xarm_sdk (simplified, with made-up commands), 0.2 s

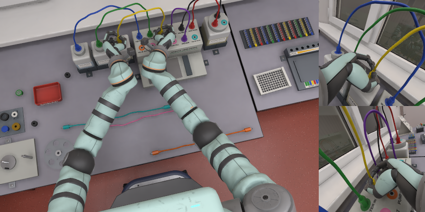R 728 -142 845, 89 18 -43, 18 -98 -3, 0, tips 16 32 90, 17 46 91, 5 37 53. L 702 11 889, 73 -53 -43, -57 -82 3, 0, tips 17 -32 90, 21 -46 91, 5 -38 53. Base. Camera 188 -15 1801, 25 -6 -97, -22 -98 0
right.set_servo_cartesian([727.7, -141.7, 844.9, -175.6, -64.4, 6.4])
right.set_gripper_position(0)
right.move_thumb(16.1, 31.8, 89.5)
right.move_index(17.3, 45.9, 91.2)
right.move_middle(5.3, 37.4, 52.7)
left.set_servo_cartesian([702.3, 11.2, 889.2, 175.7, -64.4, -31.0])
left.set_gripper_position(0)
left.move_thumb(17.1, -32.1, 89.5)
left.move_index(21.1, -45.5, 91.2)
left.move_middle(5.5, -38.1, 52.6)
base.move(0.0, 0.0, 0.0)

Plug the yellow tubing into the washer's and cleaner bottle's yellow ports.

right.set_servo_cartesian([728.9, -142.1, 840.2, -175.5, -64.2, 6.2])
right.move_thumb(15.9, 39.9, 85.9)
right.move_index(17.5, 37.5, 86.6)
right.move_middle(5.3, 37.4, 52.5)
left.set_servo_cartesian([703.9, 11.4, 885.0, 175.3, -64.3, -30.6])
left.move_thumb(16.0, -40.2, 85.8)
left.move_index(17.7, -37.3, 86.1)
left.move_middle(5.5, -38.1, 52.5)
base.move(0.0, -0.1, 0.0)
